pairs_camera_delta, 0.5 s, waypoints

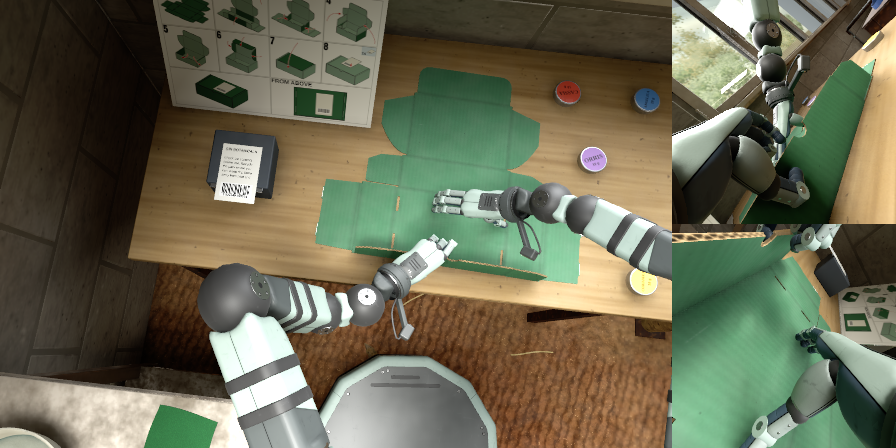R 269 -14 1075, -1 19 98, -97 -25 4, 81, tips 13 -31 89, 18 110 89, 4 111 90, -11 111 87. L 194 55 992, 44 -17 88, -65 62 44, 22, tips 12 -12 92, 14 -58 91, 5 -36 62, -8 -34 55. Base. Camera 1040, 1 -22 -97

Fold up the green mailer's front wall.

R: position x=+4 y=+12 z=+13 rotation rx=-2.4 ry=+3.5 rz=-2.0 thumb thumb_x=+0 thumb_y=+1 thumb_z=+0 index index_x=+0 index_y=+0 index_z=+1 middle middle_x=+6 middle_y=-22 middle_z=+10 ring ring_x=+0 ring_y=-1 ring_z=+1 | L: position x=-19 y=+10 z=+1 rotation rx=-3.8 ry=-6.6 rz=+3.2 grip=+5 thumb thumb_x=+1 thumb_y=+1 thumb_z=-1 index index_x=-1 index_y=-10 index_z=+0 middle middle_x=+0 middle_y=+0 middle_z=+0 ring ring_x=+0 ring_y=+0 ring_z=+0 | base forward=+0 left=+0 turn_left=+0.0
